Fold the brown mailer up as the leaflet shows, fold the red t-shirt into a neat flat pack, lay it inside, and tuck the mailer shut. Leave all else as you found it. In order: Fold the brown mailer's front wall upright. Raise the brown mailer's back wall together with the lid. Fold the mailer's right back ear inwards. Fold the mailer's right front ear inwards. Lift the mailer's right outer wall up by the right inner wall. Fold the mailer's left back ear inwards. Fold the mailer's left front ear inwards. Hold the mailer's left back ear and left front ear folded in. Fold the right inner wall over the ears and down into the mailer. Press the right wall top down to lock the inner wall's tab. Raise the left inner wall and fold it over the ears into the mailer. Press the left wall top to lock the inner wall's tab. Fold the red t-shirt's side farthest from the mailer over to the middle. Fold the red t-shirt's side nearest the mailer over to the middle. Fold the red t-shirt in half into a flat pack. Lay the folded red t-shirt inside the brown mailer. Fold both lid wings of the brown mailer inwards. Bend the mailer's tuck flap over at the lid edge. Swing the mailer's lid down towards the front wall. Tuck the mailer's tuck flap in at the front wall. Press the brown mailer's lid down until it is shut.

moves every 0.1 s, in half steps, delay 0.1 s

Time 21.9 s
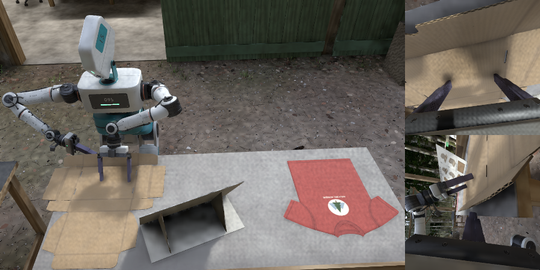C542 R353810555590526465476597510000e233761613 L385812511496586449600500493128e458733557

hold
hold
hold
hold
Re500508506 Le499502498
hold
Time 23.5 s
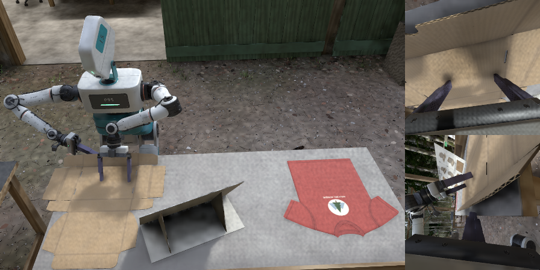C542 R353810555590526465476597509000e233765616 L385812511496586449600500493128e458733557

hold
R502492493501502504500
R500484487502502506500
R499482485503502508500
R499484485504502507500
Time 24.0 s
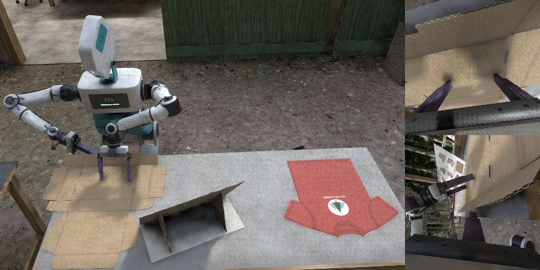C542 R353807553589530464472595511000e233763615 L385812511496586449600500493128e458733557

R501482483504502507500
R500484481503502508500
R499484479503502508500
R499486479504504505500
R501486477504504505500
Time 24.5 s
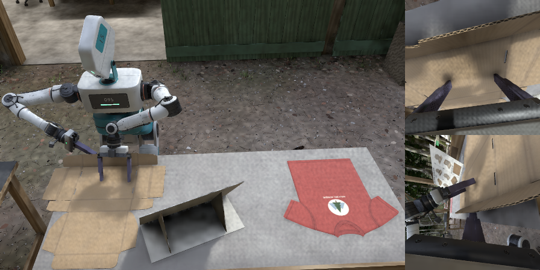C542 R353803548586537464466593515000e233760612 L384812511496586449600500493128e458733557

R501488477502502506500e504506486
R501488477502502506500e505508484
R501488477502502506500e504504482
R501488472503502508500e503504478
R501490472503504509500
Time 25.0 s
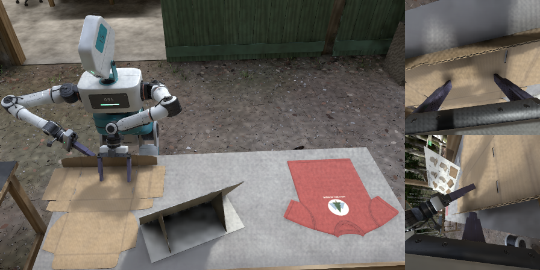C542 R353800542582545464459589518000e234761607 L384812511496586449600500493128e458733557

R504492473505504509500 L501514504
R503494472505502509500
R501496472504502511500
R502498474504504511500
R502502474504504511500
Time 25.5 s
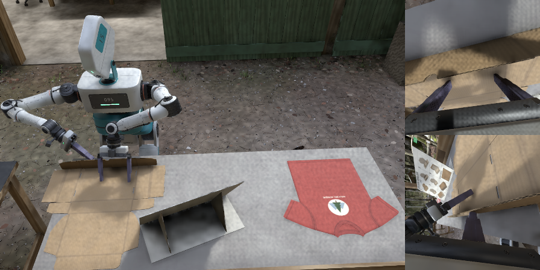C542 R353800537575555464450583524000e237762600 L385812510496586449600500493128e458733557

R502506476506504511500
R498510475506504513500
R498512475506504513500
R500510481506504511500
R500508487503502508500
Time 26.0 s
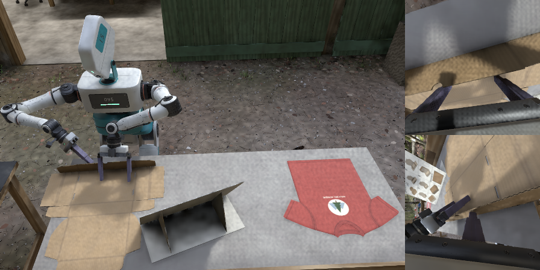C542 R353801531567566465442575530000e241762589 L384812511496586449600500493128e458733557

R499508492
hold
hold
R499500509498498494500
R500494519494496487500
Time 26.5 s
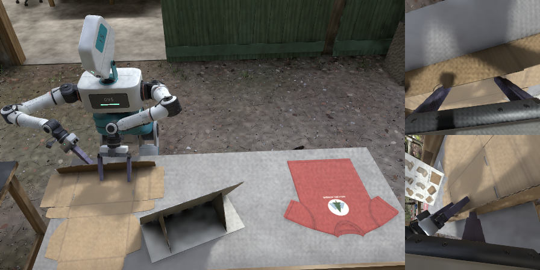C542 R353801531567565465442576530000e241762589 L384812511496586449600500493128e458733557

R500490525492496482500
R501488529490496478500
R501494534489494479500
R501500535489494480500
R502506537492496482500
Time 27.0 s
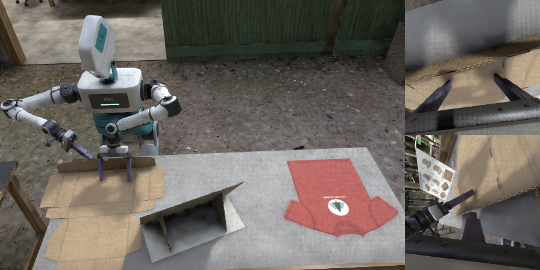C542 R353799539579550463455587521000e236763601 L384812511496586449600500493128e458733557

R500512538494496483500
R500514532496496487500
R501514523497498491500
R503510514
hold
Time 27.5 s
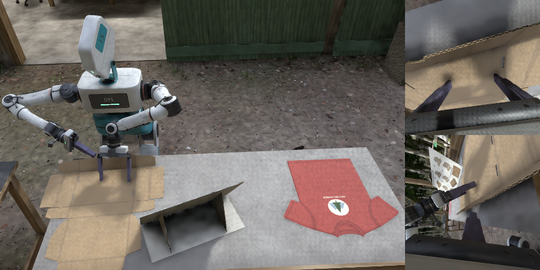C542 R353802547585538463466593515000e234761611 L384812511496586449600500493128e458733557

hold
hold
R489500499506498498510
R477498501510498492507
R475494502511498490500
R473494501515498489500
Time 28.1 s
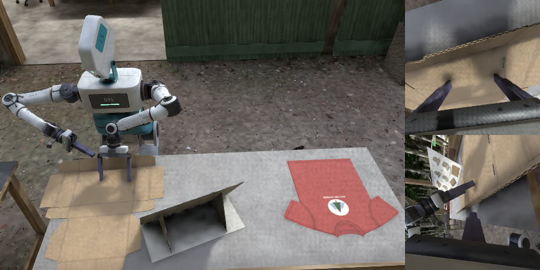C542 R350802548587536466469593519010e233759615 L384812511496586449600500493128e458733557

R467492503518496485500
R461488503521496482507
R459486503521496482500
R461488503521494482511
R461488503521494482500
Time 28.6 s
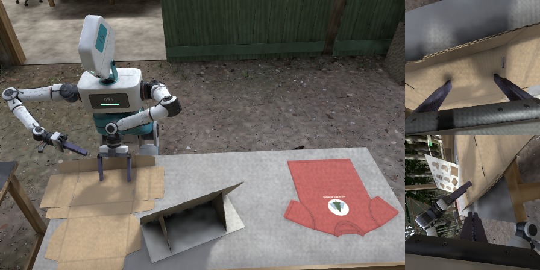C542 R340799549592529475481591536004e232756621 L384812511496586449600500493128e458733557

R463490498525496485516
R470494491528498489500
R476498485528496490505
R478498484528496490500
R476496485528498490505
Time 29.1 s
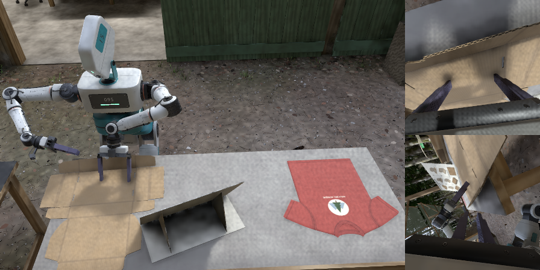C542 R331797547596522485490582557025e232757619 L384812511496586449600500493128e458733557

R476496485529498492500
R477498482531496492505
R477498482530496490500
R482504483523498492496
R492516482
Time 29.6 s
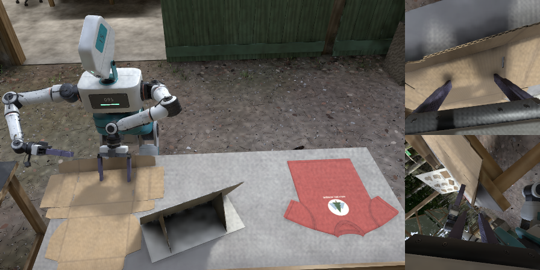C542 R324796543598517493495563577035e233761613 L384812511496586449600500493128e458733557

R500524481502500499491
R504526480
R502526480500500500487
R501526478
R501520483
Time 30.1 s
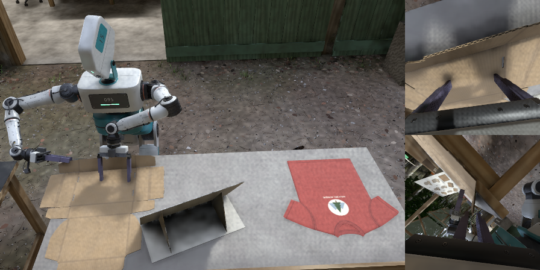C542 R324802538599516494495561579022e234765608 L384812511496586449600500493128e458733557

hold
hold
hold
R502502499500500500493
hold
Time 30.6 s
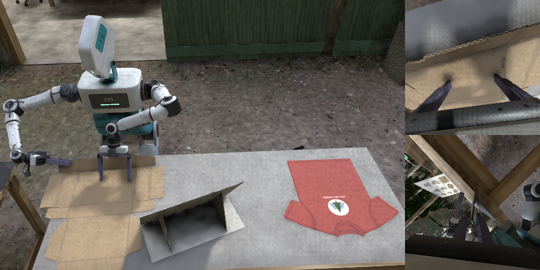C542 R324804536599516494495562579022e235767606 L384812511496586449600500493128e458733557

hold
R499500498500500500494
hold
R499500498500500500497
R500500500
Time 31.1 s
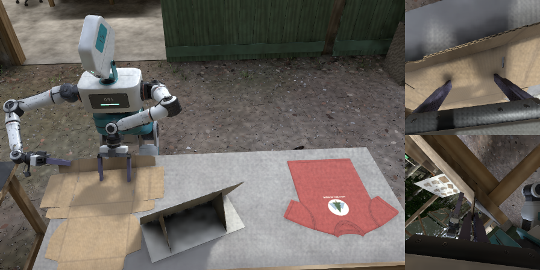C542 R324804536599516494495562579002e235767606 L384812511496586449600500493128e458733557

R500502500501500502497
hold
R500502500
R500502500500500500504
hold
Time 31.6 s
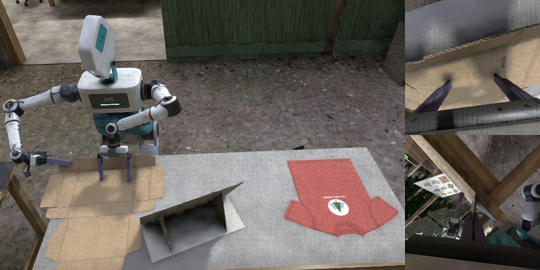C542 R324804536599516494495562578002e235767606 L384812511496586449600500493128e458733557

hold
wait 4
L504492505504498501500
L505470509506496500500
L504450507504496501500
R501502502503500501500 L506448506506496498500
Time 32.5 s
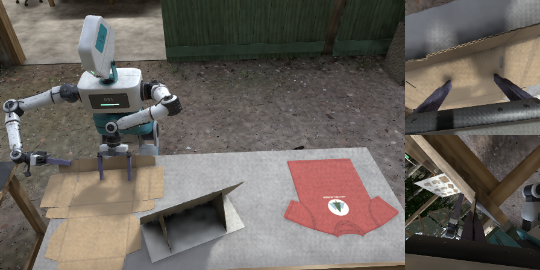C542 R324804536599516494495562578002e235767606 L385807512497587451600500495128e459730559

R502500512509502501500 L506448506506496498500
R506498523513506502500 L505450509504494501500
R507498527515506501500 L505450509504494501500
R507498527515504501500 L509452508504496501500
R507498527517504501500 L530468509506498498500
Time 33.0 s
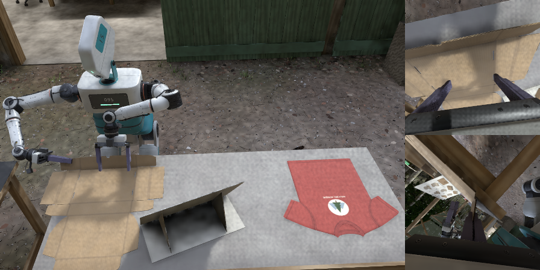C542 R325804540598517491498556583002e234764611 L386794514499589455600500499128e460725561

R507498527517506501500 L553484514506500498500
R507498527517506501500 L565490516506502500500e558500533
R507498527517504501500 L565490516508502499500
R507498527517504501500 L564490514508502499500
R507500527516504499500 L564492514508502499500
